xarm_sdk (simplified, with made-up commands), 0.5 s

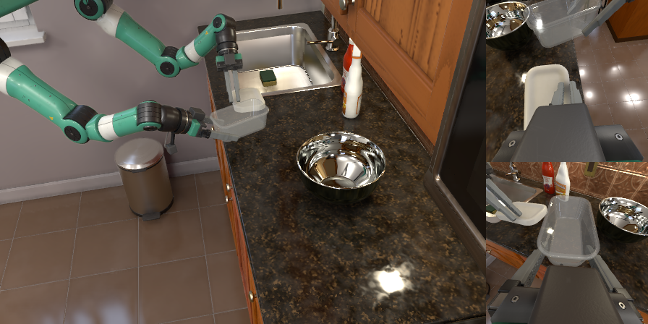R 560 84 1069, 41 74 -53, 88 -48 1, 77. L 478 250 1054, 47 -56 -68, -76 -64 0, 11. Base. Camera 1210 -776 1864, -44 62 -65, 85 53 -6
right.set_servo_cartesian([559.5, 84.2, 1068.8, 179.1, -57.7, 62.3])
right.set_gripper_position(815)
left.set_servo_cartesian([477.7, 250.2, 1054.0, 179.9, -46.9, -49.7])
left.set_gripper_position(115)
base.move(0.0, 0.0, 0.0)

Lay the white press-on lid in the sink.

right.set_servo_cartesian([559.6, 84.0, 1069.1, 179.1, -57.8, 62.3])
right.set_gripper_position(713)
left.set_servo_cartesian([477.7, 249.9, 1054.2, 180.0, -47.0, -49.8])
left.set_gripper_position(0)
base.move(-24.4, 100.1, -8.1)
